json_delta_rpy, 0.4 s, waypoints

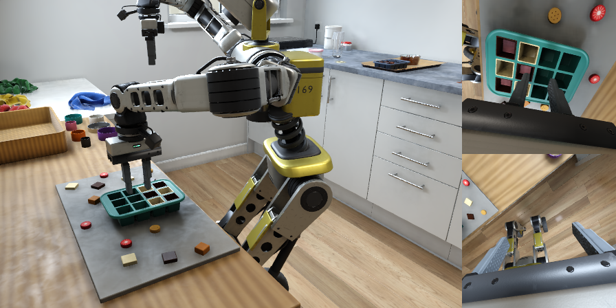R 352 -196 297, 0 0 -100, 0 -100 0, 110. L 388 270 75, 0 0 -100, 93 38 0, 33. Base. Camera 298 1092 480, -14 -91 -38, -99 16 -1

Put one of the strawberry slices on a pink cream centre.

{"right": {"position": {"x": 0.2, "y": 0.1, "z": -0.1}}, "left": {"position": {"x": 109.7, "y": 52.1, "z": -9.0}, "rotation": {"roll": 0.0, "pitch": -0.1, "yaw": -0.1}}}
